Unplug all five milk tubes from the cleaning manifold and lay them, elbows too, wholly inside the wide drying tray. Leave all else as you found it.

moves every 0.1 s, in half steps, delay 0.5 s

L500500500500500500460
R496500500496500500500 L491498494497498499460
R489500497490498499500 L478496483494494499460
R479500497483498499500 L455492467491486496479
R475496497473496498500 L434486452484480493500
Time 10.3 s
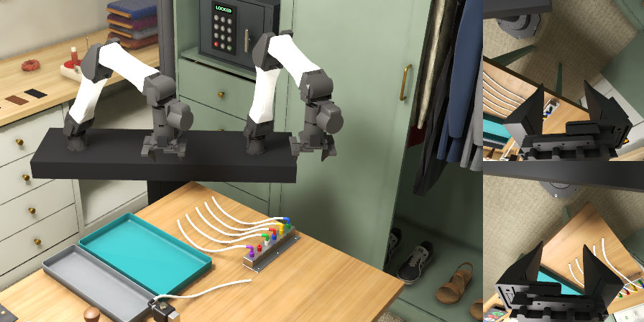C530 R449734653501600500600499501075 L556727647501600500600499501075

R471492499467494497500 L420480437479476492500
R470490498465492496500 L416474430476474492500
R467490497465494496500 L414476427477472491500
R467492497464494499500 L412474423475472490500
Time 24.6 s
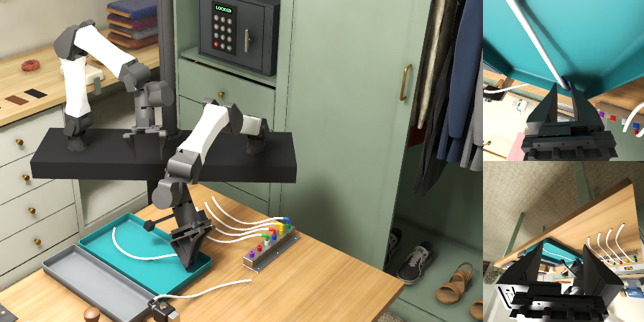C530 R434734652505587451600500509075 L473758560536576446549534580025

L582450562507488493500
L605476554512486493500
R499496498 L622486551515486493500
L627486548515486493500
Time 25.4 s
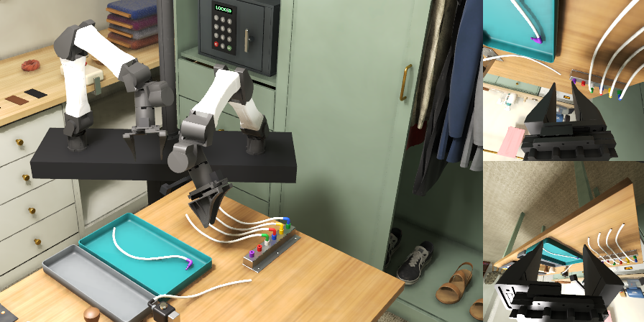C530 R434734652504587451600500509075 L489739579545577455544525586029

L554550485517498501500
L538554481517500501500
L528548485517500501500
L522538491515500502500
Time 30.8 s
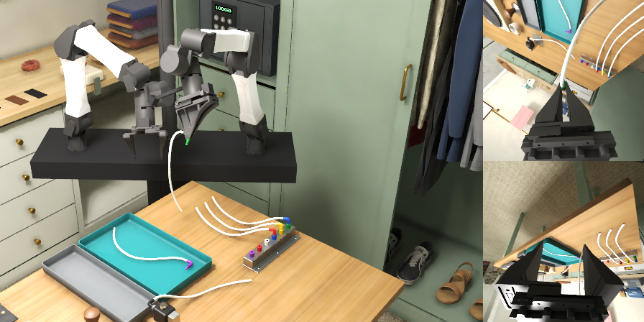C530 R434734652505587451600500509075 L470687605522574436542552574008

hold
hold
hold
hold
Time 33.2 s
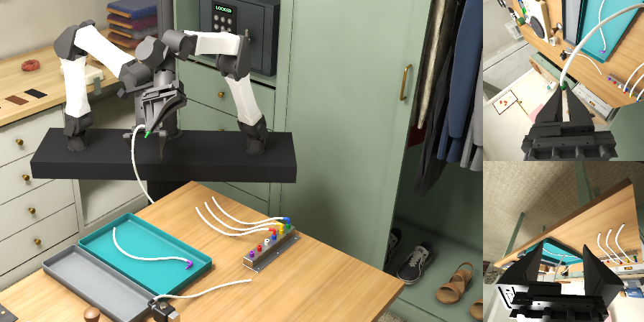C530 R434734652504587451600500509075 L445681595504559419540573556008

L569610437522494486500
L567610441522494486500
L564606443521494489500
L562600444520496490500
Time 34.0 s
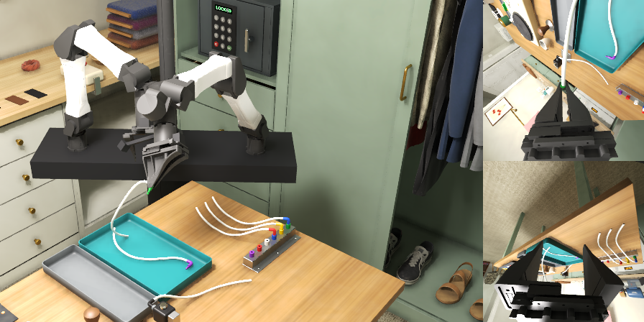C530 R434734652504587451600500509075 L452709570510564424543566561008

L534616479519504497500
L522600482513504499500
L513582487509502499500
L506570491507502500500
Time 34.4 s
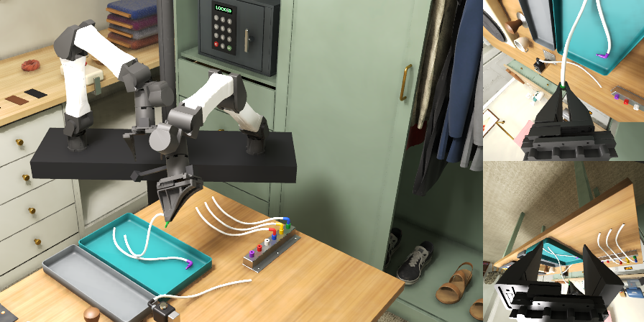C530 R434734652504587451600500509075 L462726560515572432545556569008

L503564493507502500500
L502558496
L502540496
L502526496502500499500
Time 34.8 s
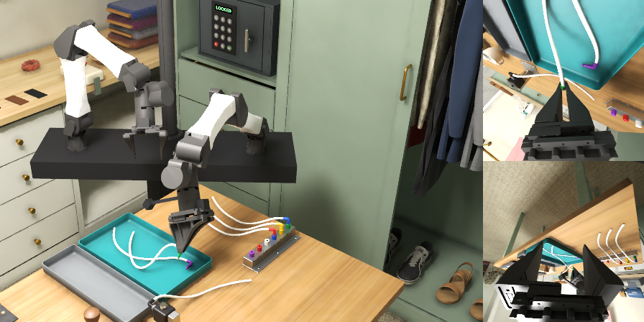C530 R434734652504587451600500509075 L469747557516579441547546575008

hold
hold
hold
L505522504504500500518
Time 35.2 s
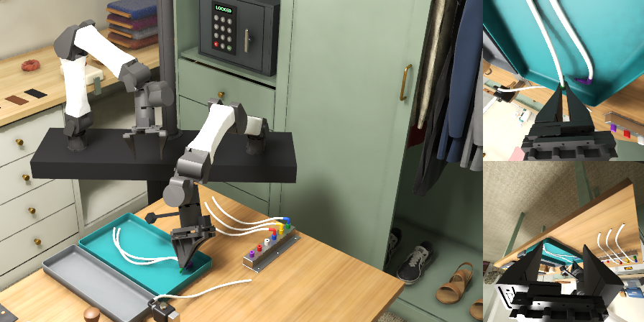C530 R434734652504587451600500509075 L470757556516581444548543576008

hold
L505522504
L505522504503500498500
L504516507
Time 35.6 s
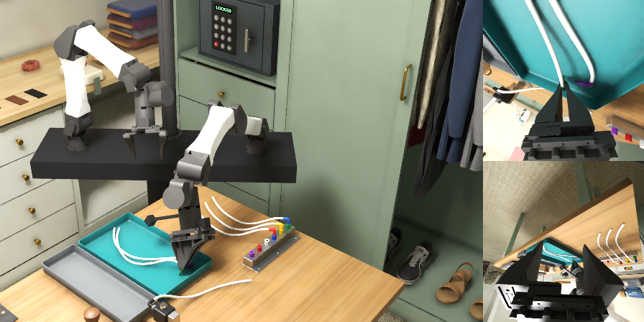C530 R434734652504587451600500509075 L469757555516581444548544576008

L502500515
L498474527505498497500
L492436540
L492404555501496494500
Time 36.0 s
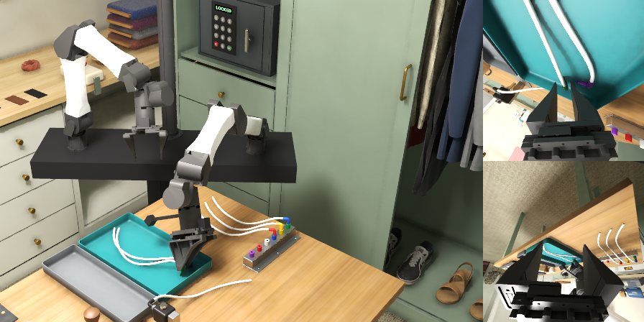C530 R434734652504587451600500509075 L469757555516581444548544576026

L506388562501492494500
L531392563502486492500
L564420568505478490500
L584450570509476487500
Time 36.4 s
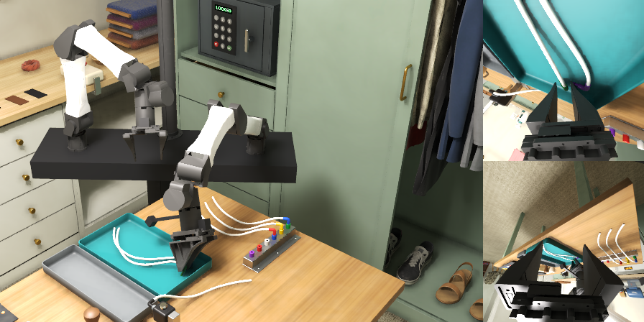C530 R434734652504587451600500509075 L469758557516582445548542577026

L599472567511472488500
L611480560511470488500
L616482557509470487500
L618484556509470487500
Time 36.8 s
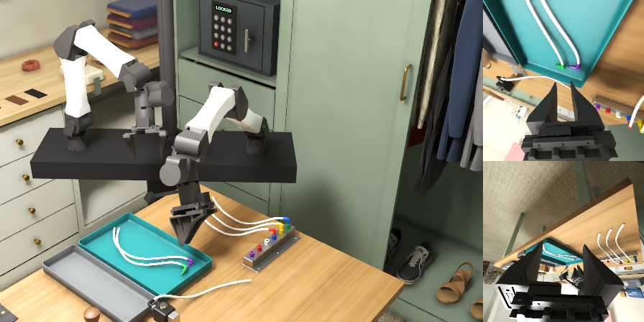C530 R434734652504587451600500509075 L471743567522583448545538581026

L618488560509470487500
L617496554511472488500
L613514540515478490500
L603530520517484494500
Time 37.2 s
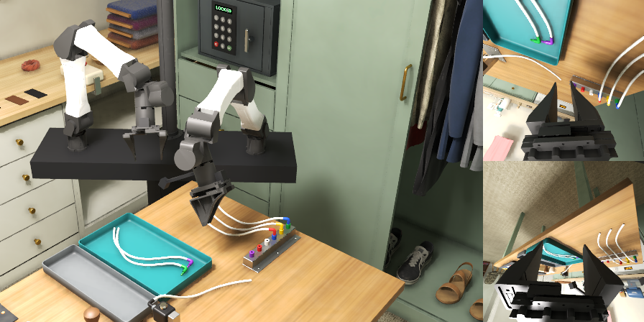C530 R434734652504587451600500509075 L487737579536584459535529589026

L582542503518490495500
L560554493519496497500
L543554489521498499500
L532544494520500502500
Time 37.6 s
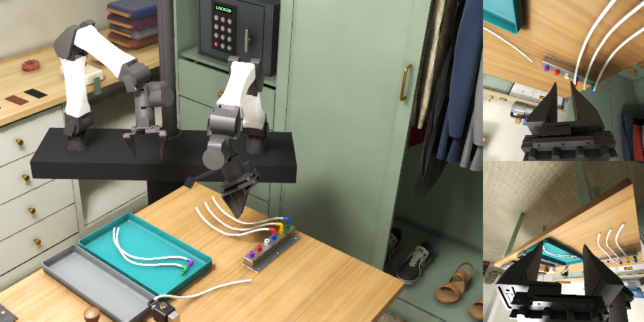C530 R434734652504587451600500509075 L508737588548583472520521596026

L523532495515500502500
L518526495513500501500
L515522498510500501500
L510518501508500502500
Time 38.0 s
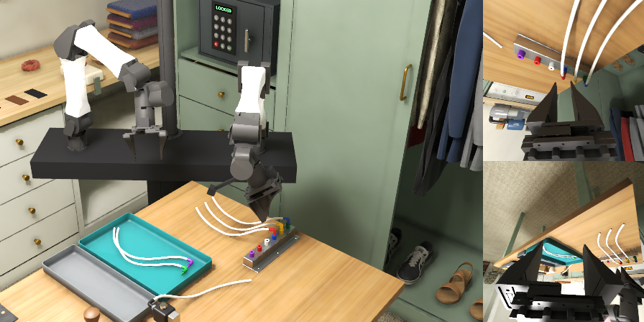C530 R434734652504587451600500509075 L523743589552583483513512598026

L506514501
hold
hold
hold
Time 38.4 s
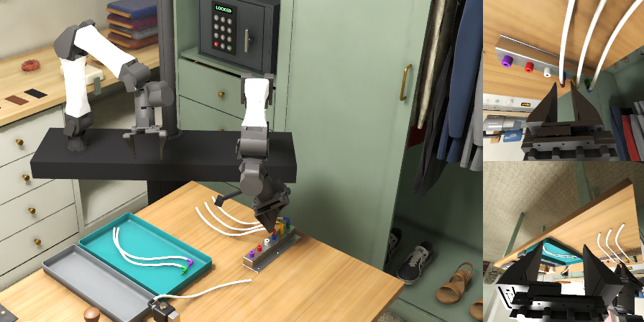C530 R434734652504587451600500509075 L528748588553585491513502599026

L503508501503500501495
hold
L503508501503500501495
hold
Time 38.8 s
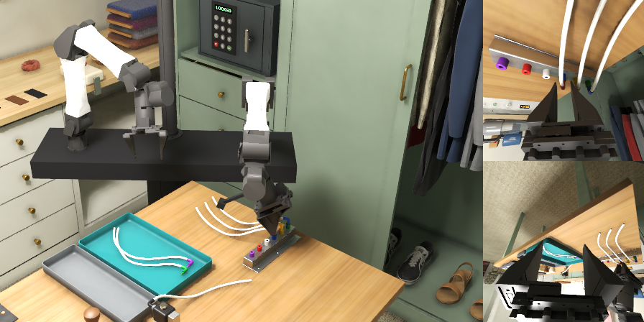C530 R434734652504587451600500509075 L529750588552585493513500599026

L503508501503500501495
hold
L503508501503500501497
hold
L502508503504500502497
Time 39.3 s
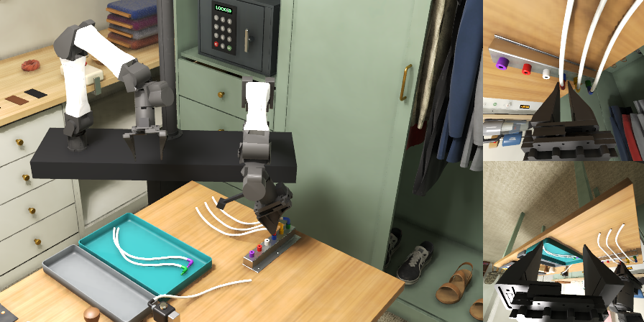C530 R434734652504587451600500509075 L529750588552585493513500599016

hold
L503502501503500501500
L506486494497500499500
L510468486492500495500
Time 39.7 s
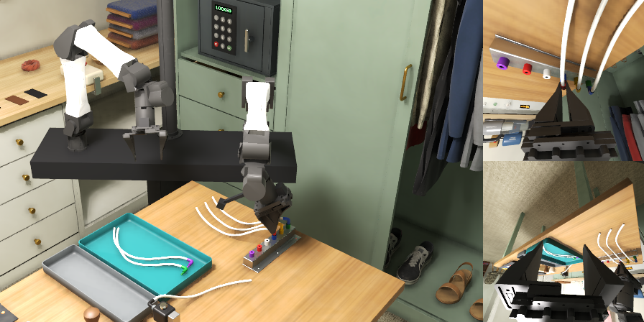C530 R434734652504587451600500509075 L529750588552585493513500599008

L512446478486500492500
L514428470480498491500
L520412464476498489500
L524402459475498487500
L525402458472498485500
L517406470474498488500
L504404500
L490400518487500499500
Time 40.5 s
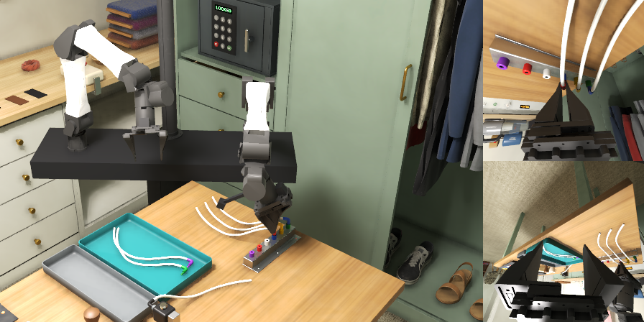C530 R434734652504587451600500509075 L529749588553585493513501599007

L461400532486504504500
L432402538482510509500
L407412544481514514500
L398424548481516514500
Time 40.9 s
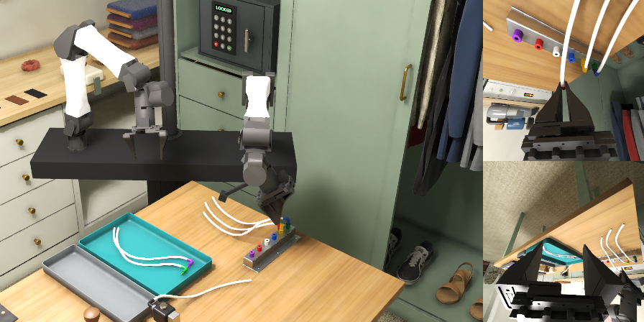C530 R434734652504587451600500509075 L531737583557581485513510599007

L398434545480514517500
L402438543480514517500
L402430543478514518500
L397424543477514517500
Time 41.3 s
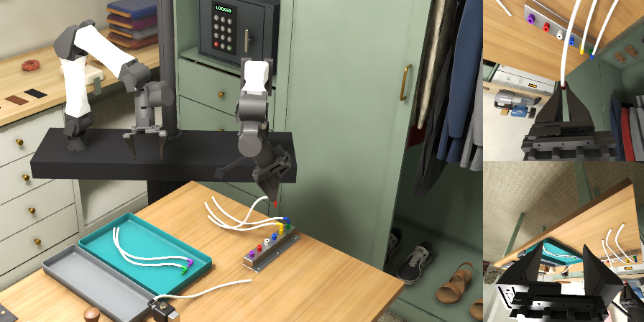C530 R434734652504587451600500509075 L525721587555580477515518597007

L396422544477514517500
L398426548478516518500
L400426544478516518500
L400422544478514518500
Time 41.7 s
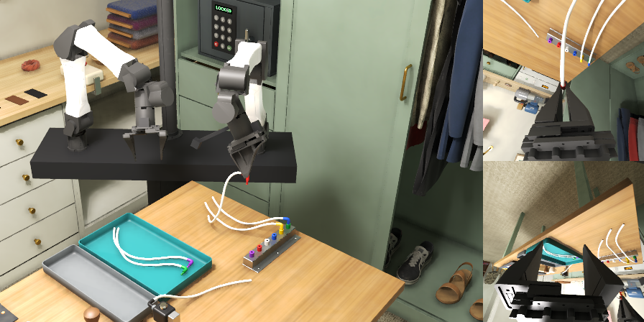C530 R434734652504587451600500509075 L507709595544582463522531593007

L399418542478514518500
L410422540479512516500
L431436537481510512500
L456452528486506509500
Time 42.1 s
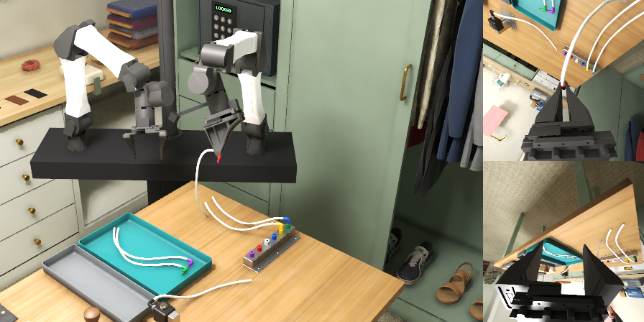C530 R434734652504587451600500509075 L488697602531580448526545585007

L478468518
hold
hold
hold
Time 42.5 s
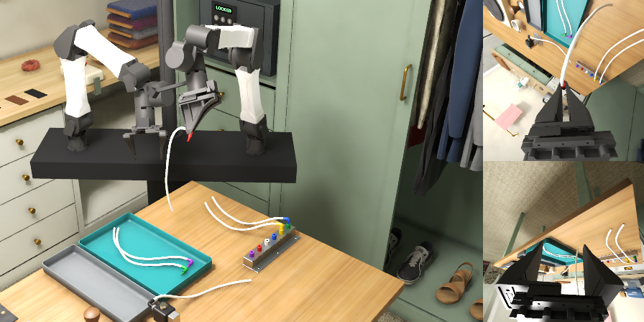C530 R434734652504587451600500509075 L470686609518576437529557577007

hold
hold
hold
hold
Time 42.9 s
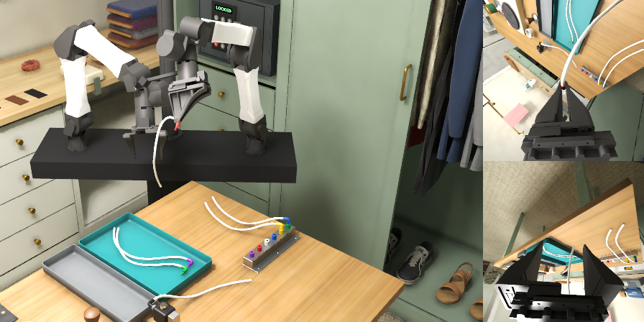C530 R434734652504587451600500509075 L464681612513573433529561573007

hold
hold
hold
hold
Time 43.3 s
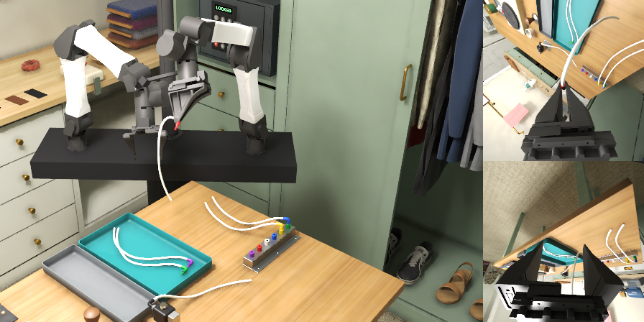C530 R434734652504587451600500509075 L464681612513573433529562573007

hold
hold
hold
hold
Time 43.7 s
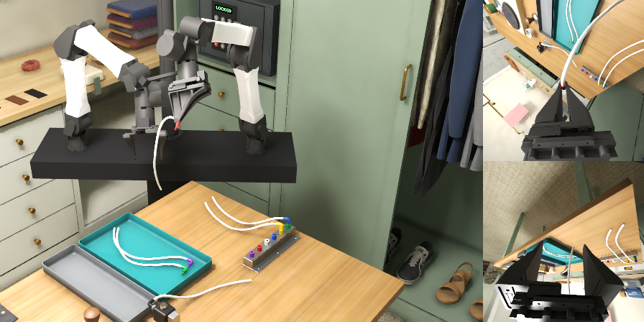C530 R434734652504587451600500509075 L464681612513573433529562573007

L487488491492500503500
L468488475486504504500
L440490453479508504500
L419498435476510503500
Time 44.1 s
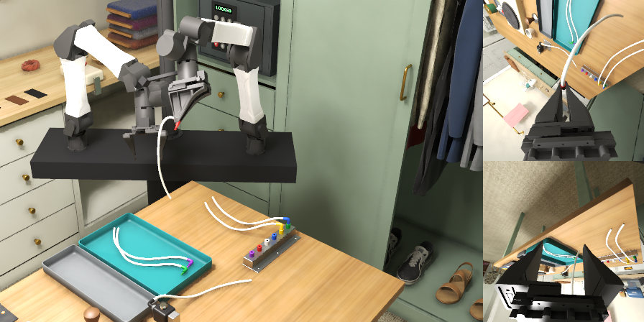C530 R434734652504587451600500509075 L464681612513573433529562573007

L404506423475512502500
L399508419473514503500
L402504415472516504500
L409506411472514504500
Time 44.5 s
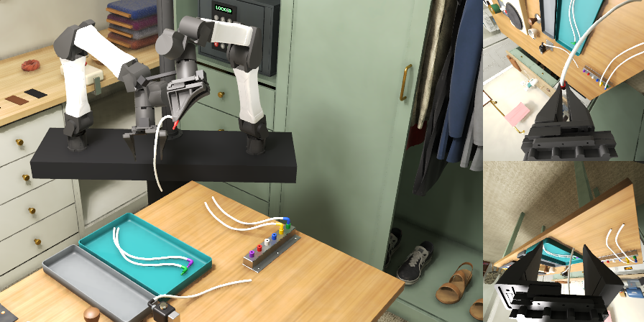C530 R434734652504587451600500509075 L461680611511571431529564571007

L431522406477510501500
L459548408485506498500
L497572419496502493500
L533586425506498491500
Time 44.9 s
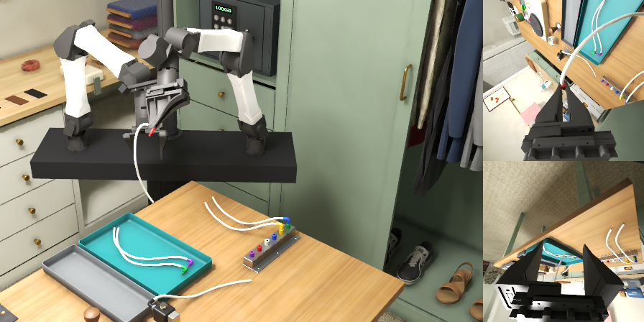C530 R434734652504587451600500509075 L446680599504560420532575558007

L561600431514494489500
L569610437518492487500
L570614442520494487500
L564614443520494487500
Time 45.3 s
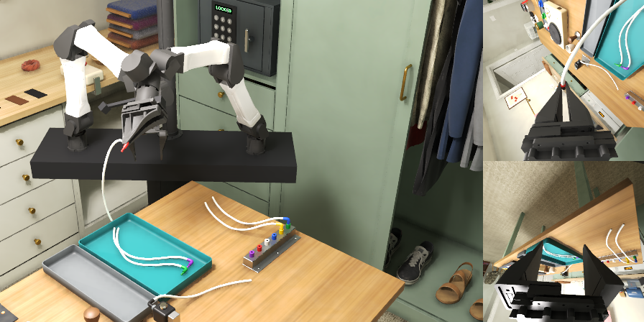C530 R434734652504587451600500509075 L433685583498549413535582545007

L559614444520496490500
L556610446520496490500
L553604450518498491500
L551602454517500494500
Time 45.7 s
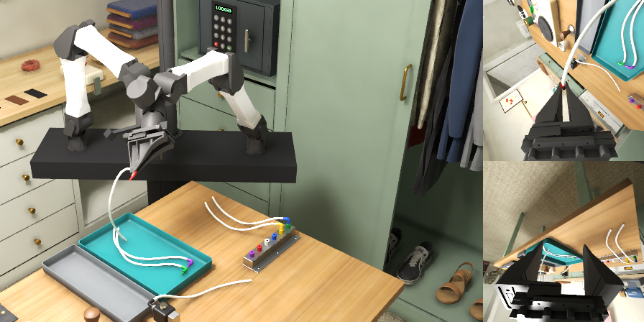C530 R434734652504587451600500509075 L442698571504553415538578550007

L546610461518502495500
L541614467519504497500
L532610475517504497500
L524598482515502498500
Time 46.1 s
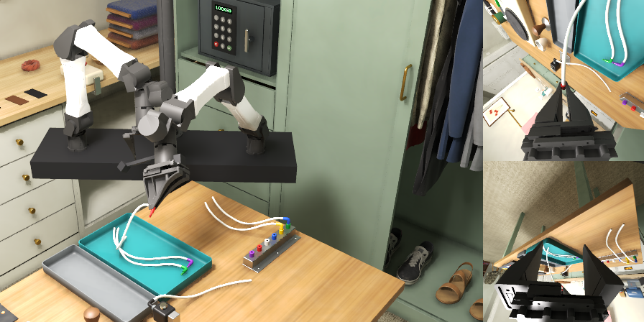C530 R434734652504587451600500509075 L453719561511563423542568561007

L516586485511502498500
L509576487506502498500
L506568494506502498500
L504560500
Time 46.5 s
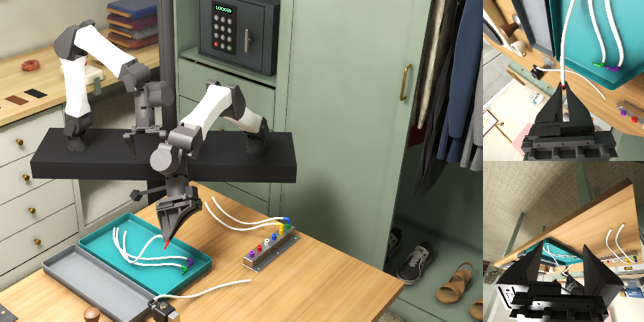C530 R434734652504587451600500509075 L461737554513570430544559568007

L506546501504500500500
hold
hold
L506526501504500500518
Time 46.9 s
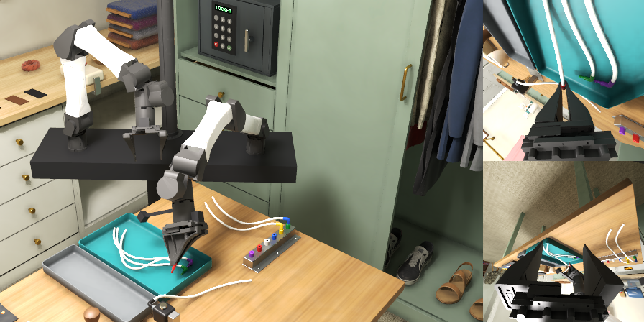C530 R434734652504587451600500509075 L464752552513575435546553571007

hold
hold
hold
L506516501
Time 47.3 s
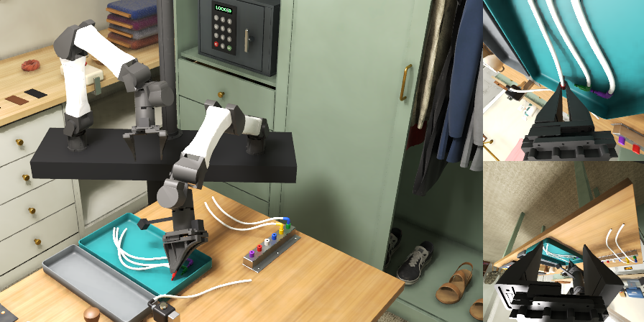C530 R434734652504587451600500509075 L464757552513575436546553571007

L503502508
L498482520503500498500
L498450539505498497500
L499416555505496497500
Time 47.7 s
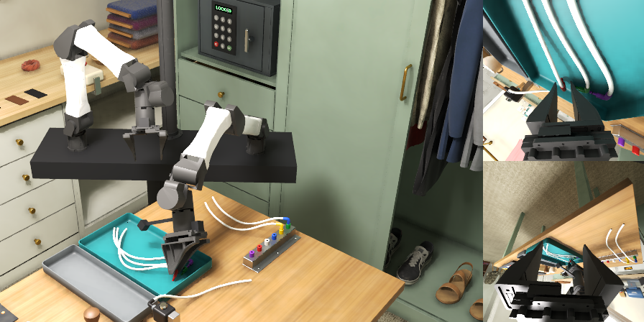C530 R434734652504587451600500509075 L464758552513576436546552572025

L507390564502492496500
L522386569503488493500
L552412571506482491500
L579444573511478491500
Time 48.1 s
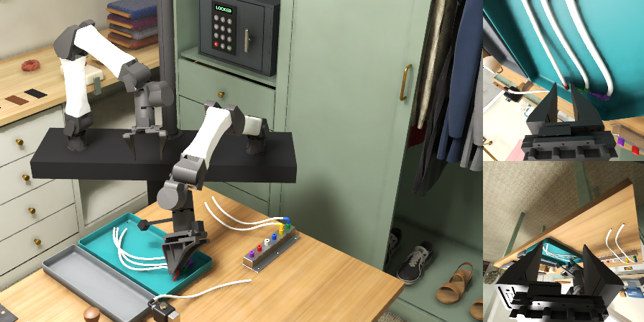C530 R434734652504587451600500509075 L464758553513576437547552572025

L594474578514476489500
L608488574514474489500
L615488570514474489500
L616484568512472490500
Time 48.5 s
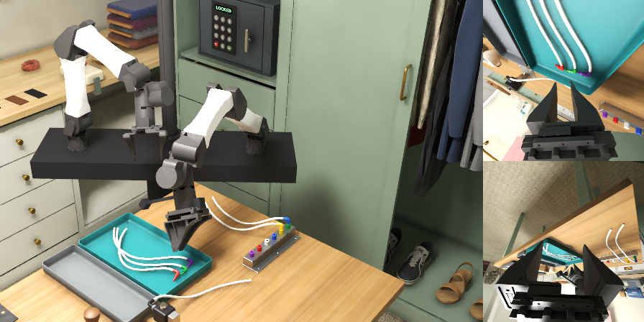C530 R434734652504587451600500509075 L466744564519579441545546576025

L615478567511472488500
L615480567511474488500
L614488565512474490500
L612498562514474489500
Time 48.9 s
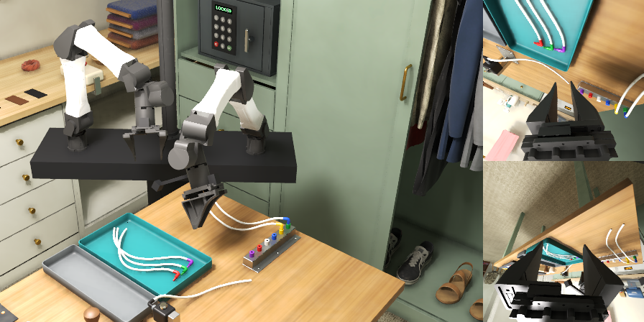C530 R434734652504587451600500509075 L481738576531581450537538585025

L611514548518478491500
L606528533521482492500
L590540515521488496500
L565552502521496499500
